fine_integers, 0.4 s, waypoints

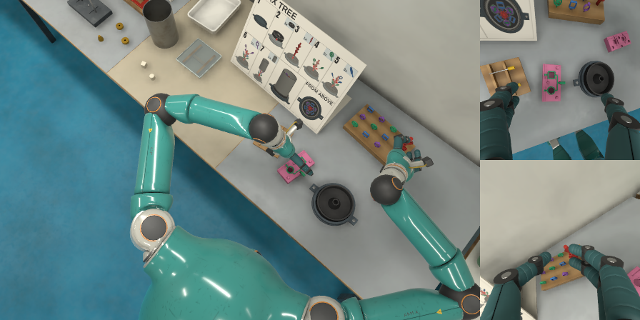R 618 -273 223, 83 -18 -53, -46 -76 -45, 26, tips 0 -22 145, 12 21 147, -12 21 147. L 476 8 152, 22 -36 -91, -45 -86 24, 126, tips 0 73 146, 12 -71 147, -12 -72 147. Base. Camera 67 -38 1236, 28 16 -95, 46 -89 -1
61823,-27344,22270,-24154,9916,-14207,2623,0,-2216,14520,1152,2117,14680,-1152,2118,14680,47629,838,15204,27290,-5980,4256,12610,0,7330,14581,1152,-7147,14713,-1151,-7216,14710,0,0,0

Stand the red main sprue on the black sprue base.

66937,-26743,15666,-27961,7332,-18126,2646,0,-2246,14561,1152,2062,14707,-1151,2063,14707,51077,16557,18808,24476,-1334,5349,12610,0,7342,14582,1152,-7102,14726,-1151,-7244,14718,-1,4,0
